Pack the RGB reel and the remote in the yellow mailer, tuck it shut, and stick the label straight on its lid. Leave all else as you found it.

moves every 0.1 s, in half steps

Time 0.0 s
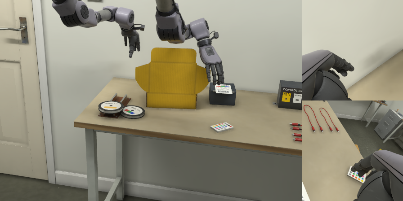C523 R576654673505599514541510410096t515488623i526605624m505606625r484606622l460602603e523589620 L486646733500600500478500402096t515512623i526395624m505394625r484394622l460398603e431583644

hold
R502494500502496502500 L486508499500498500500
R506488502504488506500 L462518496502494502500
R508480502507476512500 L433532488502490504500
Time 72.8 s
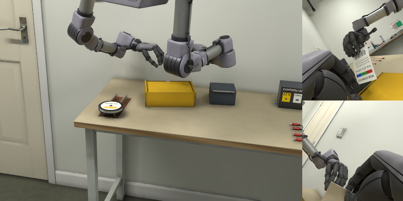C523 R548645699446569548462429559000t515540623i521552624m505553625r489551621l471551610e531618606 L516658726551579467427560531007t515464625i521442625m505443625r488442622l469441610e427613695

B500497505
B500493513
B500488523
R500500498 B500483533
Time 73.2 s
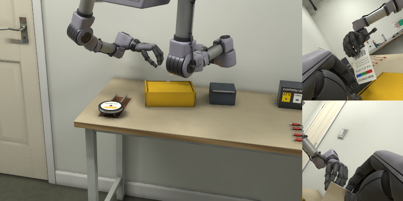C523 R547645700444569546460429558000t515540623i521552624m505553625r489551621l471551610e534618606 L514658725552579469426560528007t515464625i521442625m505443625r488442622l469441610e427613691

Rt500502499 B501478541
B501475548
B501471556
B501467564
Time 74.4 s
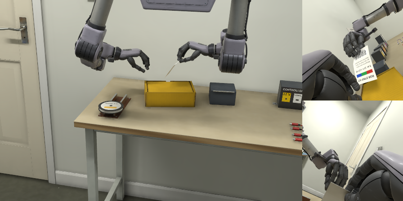C523 R541645703428569506434429524000t515540623i521552624m505553625r489551621l471551610e584618619 L499658705561579505423560480007t515464625i521442625m505443625r488442622l469441610e448613627

B503461575
B502463571
B502466564
B501470558
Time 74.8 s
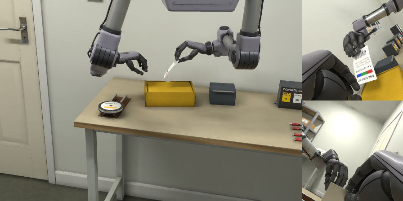C523 R539645703428569490430429510000t515540623i521552624m505553625r489551621l471551610e599618630 L498658697558579518429560464007t515464625i521442625m505443625r488442622l469441610e464613609

B501473552
B501477544
B501482536
B500486527
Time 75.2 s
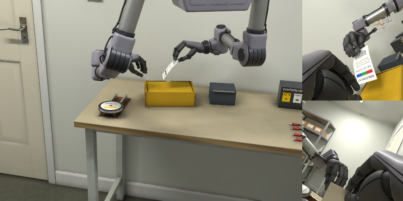C523 R537645704430569480430429500000t515540623i521552624m505553625r489551621l471551610e607618639 L497658691555579526434561455007t515464625i521442625m505443625r488442622l469441610e476613600

Ri500497499 B500491517
B500496508
hold
hold
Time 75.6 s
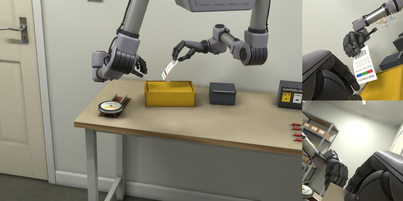C523 R537645704431569478430429498000t515539623i521552624m505553625r489551621l471551610e609618642 L497658690554579527436560453007t515464625i521442625m505443625r488442622l469441610e479613598

hold
hold
R498508502 L506506508502506498500
R498520504500498500500i500498499 L513514519506512494500
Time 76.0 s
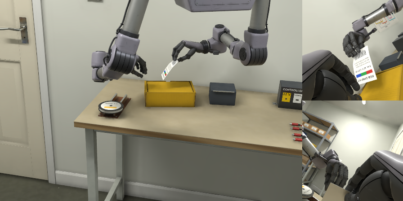C523 R536645703431569478430429498000t515539623i521552624m505553625r489551621l471551610e608618642 L497659690555579527435561454007t515464625i521442625m505443625r488442622l469441610e479614599

R500538504t500501500i500499500m500499500 L520520531511520491500
R504552500t500499500i500501500m500501500 L526524535513526489500
R506558498r500501500l500501500 L528524538513528487500
R510556501t500499500i500501500m500502500r500502500l500502500 L528522538513526489500
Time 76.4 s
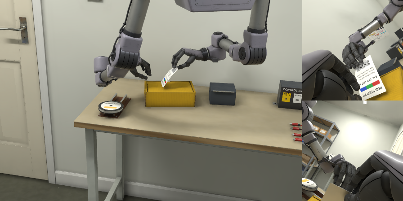C523 R537656704431569477430429497000t515539623i521552624m505553625r489551621l471551610e609618645 L503664697567571523435570472007t515464625i521442625m505443625r488442622l469441610e482615618

R510554501t500498500i500502500m500502500 L523516527510520493500
R510554499t500496500i500503500m500503500r500503500l499503500 L515510517506514494500
R510546497r500503500 L506506506
R512538499t500497500 L500502502500502500500
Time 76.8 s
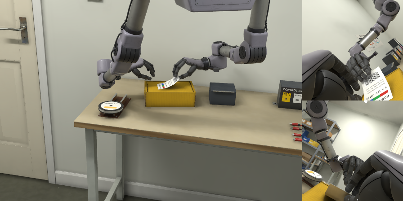C523 R539667704431569477430429497005t515535623i521555624m505556625r489554621l470554609e610618649 L507666701572567519436575483007t515464625i521442625m505443625r488442622l469441610e482614630

R512534499i500501500 L500500500
R510528501
R506516500
hold
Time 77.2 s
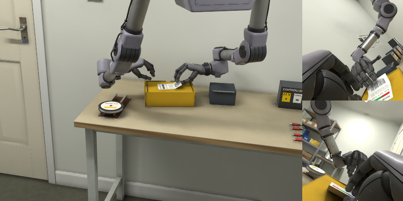C523 R541673704431569477430429497007t515534623i521556624m505557625r488555621l470555609e611618652 L507666702572567519436574483007t515464625i521442625m505443625r488442622l469441610e482614630

hold
Rt500501500
hold
hold
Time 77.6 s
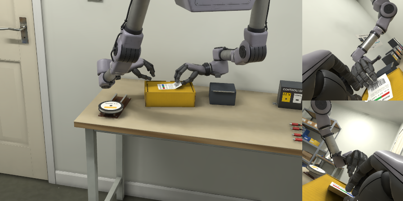C523 R541673703431569477430429497007t515535623i521556624m505557625r488555621l470555609e611618652 L507666701572567519435574483007t515464625i521442625m505443625r488442622l469441610e482614630

hold
R500500498500504500500 L522504499
R500500494500508500500 L548510501
L566514500
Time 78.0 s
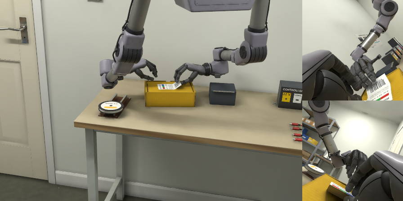C523 R541673703431569479430429499006t514535623i521556624m505557625r488555621l470555609e611618650 L512667702572567519435574483007t515464625i521442625m505443625r488442622l469441610e485615630

L568514502
L562514503
Rt501501500 L552518503
L538522500
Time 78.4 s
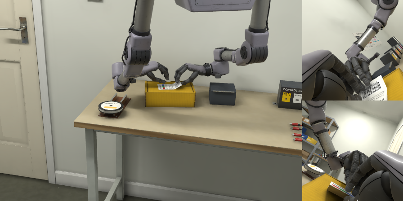C523 R541673703430569480430429499006t515535623i521556624m505557625r488555621l470555609e611618649 L525670702572567519436574483007t515464625i521442625m505443625r488442622l469441610e493616629

L524522499
L510522501
L504520500
L502514500
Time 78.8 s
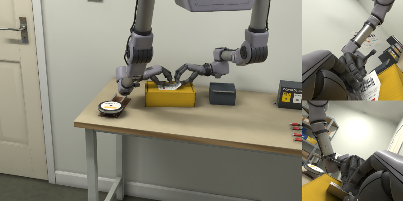C523 R541673703430569480430429499006t515535623i521556624m505557625r488555621l470555609e611618649 L528675702572567519436575483003t516460624i521442625m505443625r488442622l469441610e494616633

L502510498
L502508498t499507502
Lt498509502
R508498500t500499500 L504504498t498511502
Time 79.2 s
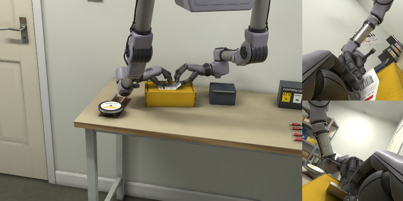C523 R541673703430569480430429499006t515535623i521556624m505557625r488555621l470555609e611618649 L528676702572567519436575483000t516457623i521442625m505443625r488442622l469441610e494615633

R516496501 L506504498t498513503
R526494499 L512502499t498514503
R534492500t501502499 L514500499t498515504
R542484500 L518502499t497515504
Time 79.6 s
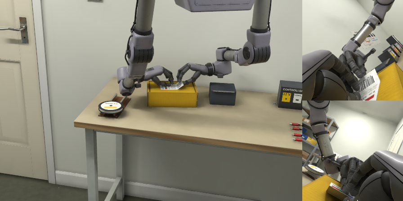C523 R545672703430569480430429500008t514533624i521556624m505557625r488555621l470555609e615618649 L530675702572567519436575483002t516459623i521442625m505443625r488442622l469441610e496616633

R550474503t501503499 L524502499t498515504
R558462503t501504499 L530504500t498516503
R562454499t501501499i500501500m500502500r500501500l500502500 L536506498t498516503
R556446493t501495500i501507501m500508500r499508500l499505500 L534504498t498517503
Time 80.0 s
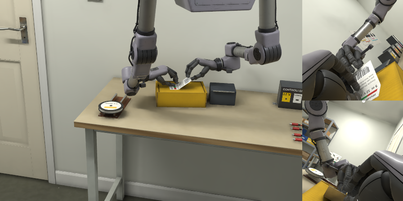C523 R556665703430569480430429500008t515534624i521556624m505557625r488556621l470555609e626617646 L536675703572566519436575483003t516460623i521442625m505443625r488442622l469441610e499616632

R549440485t501490500i501512501m500511500r499509500l498509500 L532504498t497518503
R543438478t502488499i501514501m500513500r499513500l497514500 L530506496t498518503
R538442472t501483499i501513500m500512500r499511500l496517500 L526508495t498518503
R527450475t500480499i501512500m500511500r499512500l497514500 L504510496t499517503
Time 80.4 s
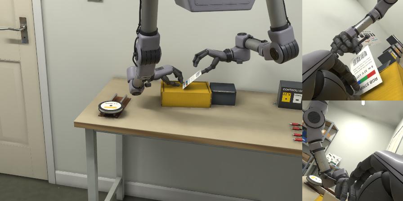C523 R565652699431569480429429499038t516519623i523571625m505572625r487569621l467570610e641612640 L541674703572567520436575483006t514463624i521442625m505443625r488442622l469441610e503616631

R521458479t500480499i501511500m500511500r499513500l497513500 L482514495t500517503
R513474487t500484499i501509501m500509501r499512500l498507500 L462512496
Rl499506500 L448508493
Rt499496500i500502500m500502500 L444508493t499521504
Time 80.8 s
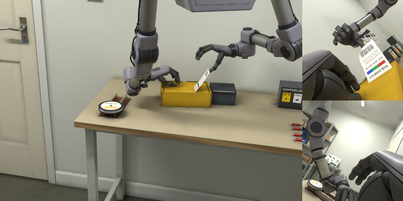C523 R568646696431569480430429499071t516497622i524584626m505584626r486584621l464583610e647609638 L536675703572566519436575483003t516460623i521442625m505443625r488442622l469441610e499616632

Rt499501501 L448508495t498522504
Rt499504502 L452508495
Rt499506501 L454508495t497524504
Rt500507501 L456508494t496525504
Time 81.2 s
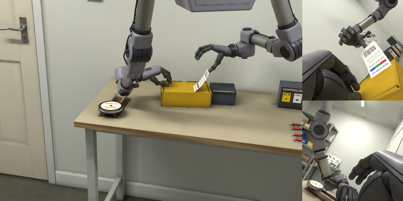C523 R568646696430569480430429499069t515500624i524584625m505584625r486585621l464585610e647609638 L526675703573566519436575483002t517459624i521442625m505443625r488442622l469441610e493615634

Rt500507500 L458508494
Rt500505500 L458508494t496526503
Rt500504500 L458502494t495528503
Rt500503500 L458482494t495529503
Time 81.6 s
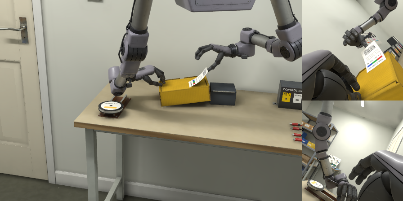C523 R568646696430569480430429499062t515507624i524584625m505584625r486585621l464585610e647609638 L519674702573566519436575483003t516461624i521442625m505443625r488442622l469441610e488614635

L456462494t496530502i500498500m500498500r500499500l500498500
L451446489t498525500i500495500m500495500r500495500l499495500
L443436487t501501499i501492500m500492500r499492500l499494500
L437436481t503490498i501490500m500490500r499490500l499493500
